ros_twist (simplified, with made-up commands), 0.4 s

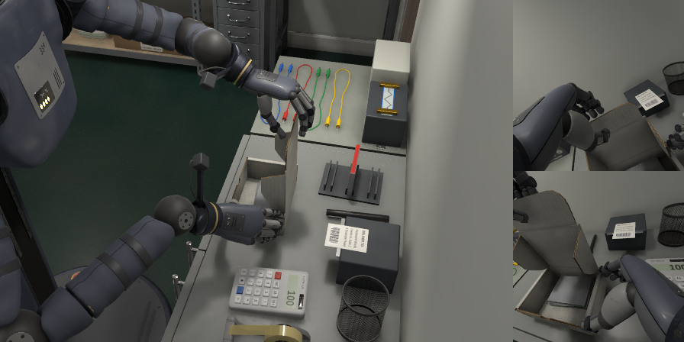R 508 -26 71, 10 76 -65, 99 -16 -4, 84, tips 15 -3 124, 21 96 127, 4 97 125, -13 97 122, -27 96 107. L 574 59 219, 36 -18 -92, -92 11 -38, 28, tips 15 -26 124, 21 -68 125, 4 -68 125, -13 -68 121, -28 -71 110. Camera 592 -794 883, -8 74 -67, 99 10 0

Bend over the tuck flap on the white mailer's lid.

right_twist: {linear: {x: 0.000, y: 0.000, z: -0.013}, angular: {x: 0.00, y: 0.00, z: 0.00}}
right_gripper: {position: 0.087}
right_thumb: {thumb_x: 0.000, thumb_y: 0.000, thumb_z: 0.000}
right_index: {index_x: -0.001, index_y: 0.000, index_z: -0.001}
right_middle: {middle_x: 0.000, middle_y: 0.000, middle_z: 0.000}
right_ring: {ring_x: 0.000, ring_y: 0.000, ring_z: 0.000}
right_little: {little_x: 0.000, little_y: 0.000, little_z: 0.000}
left_twist: {linear: {x: -0.002, y: 0.000, z: -0.001}, angular: {x: 0.00, y: 0.00, z: 0.00}}
left_gripper: {position: 0.028}
left_thumb: {thumb_x: 0.000, thumb_y: 0.000, thumb_z: 0.000}
left_index: {index_x: 0.000, index_y: 0.000, index_z: 0.000}
left_middle: {middle_x: 0.000, middle_y: 0.000, middle_z: 0.000}
left_ring: {ring_x: 0.000, ring_y: 0.000, ring_z: 0.000}
left_little: {little_x: 0.000, little_y: 0.000, little_z: 0.000}
